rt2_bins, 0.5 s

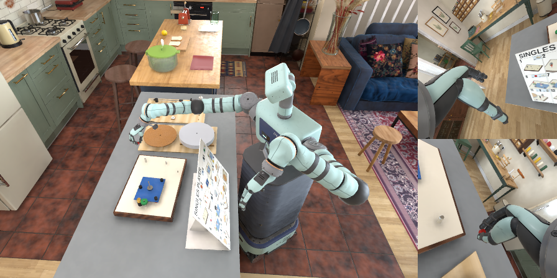R 699 -398 125, 1 0 -100, 100 -6 1, 7, tips 13 28 105, 20 47 105, 6 49 105. L 497 332 391, 0 0 -100, -98 -20 0, 81, tips 13 10 103, 18 -89 104, 3 -90 105. Base. Camera 858 681 1089, -36 -64 -68, -87 48 1

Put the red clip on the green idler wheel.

0 128 128 128 128 128 128 255 128 128 128 128 128 128 128 128 128 128 128 128 128 128 128 0 128 128 128 128 128 128 128 128 128 120 116 186
